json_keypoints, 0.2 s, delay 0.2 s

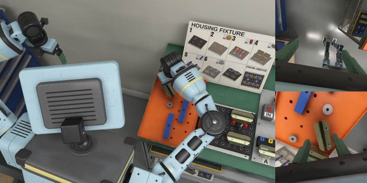R 571 -183 112, 0 -1 -100, -71 70 0, 57. L 414 293 362, 0 0 -100, 0 -100 0, 110. Base. Camera -37 -343 1294, 40 22 -89, 35 -93 -8
{"right": {"points": [571.5, -182.1, 231.8, 598.5, -209.6, 111.8, 543.7, -155.9, 111.7]}, "left": {"points": [413.5, 293.0, 481.7, 413.8, 228.0, 361.7, 413.6, 358.0, 361.7]}, "base": [0.0, 0.0, 0.000]}

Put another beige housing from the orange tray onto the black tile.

{"right": {"points": [574.9, -172.0, 212.0, 602.1, -199.7, 92.1, 548.7, -144.6, 91.8]}, "left": {"points": [413.5, 292.7, 481.4, 413.6, 227.7, 361.4, 413.5, 357.7, 361.5]}, "base": [0.0, 0.2, 0.000]}
